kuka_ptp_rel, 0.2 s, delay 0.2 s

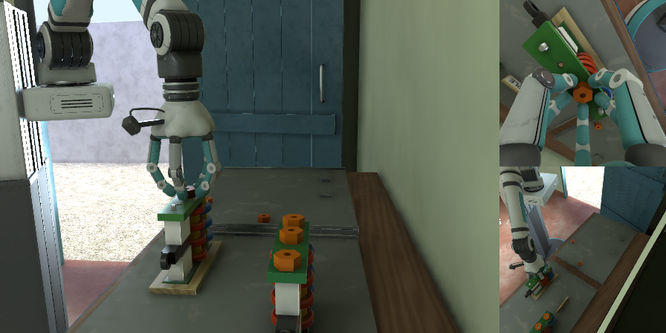R joints 67 46 85 0 50 -134, 295 -566 154, 0 0 -100, 40 92 0, 35, tips 0 -25 147, 24 -7 146, 15 20 147, -15 21 147, -24 -8 146. Torso joints 771. Base. Camera 213 -1340 358, 24 95 -22, 97 -25 -3

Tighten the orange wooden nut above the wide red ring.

PTP_REL {A1 0.03, A2 0.20, A3 -0.12, A4 -0.01, A5 -0.02, A6 0.57}
GRIP(24.1)
SET_thumb({thumb_x 0.0, thumb_y 2.0, thumb_z 0.0})
SET_index({index_x -1.5, index_y 0.5, index_z 0.0})
SET_middle({middle_x -1.0, middle_y -1.5, middle_z 0.0})
SET_ring({ring_x 1.0, ring_y -1.5, ring_z 0.0})
SET_little({little_x 1.5, little_y 0.5, little_z 0.0})
